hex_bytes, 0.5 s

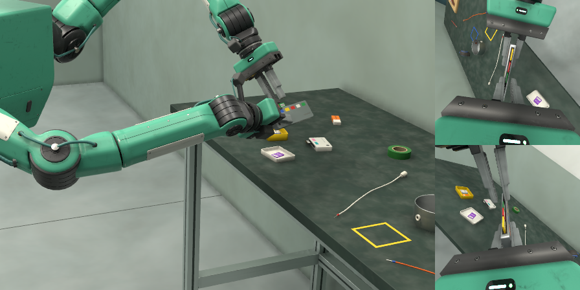R 175 545 1627, 67 28 69, 66 -64 -39, 13. L 160 500 1681, 50 77 -40, -67 64 38, 13. Camera 1553, 1 35 94, 100 -3 0

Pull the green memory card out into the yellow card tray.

8007FE80C800800800FEE8147E98CD80881A817E10
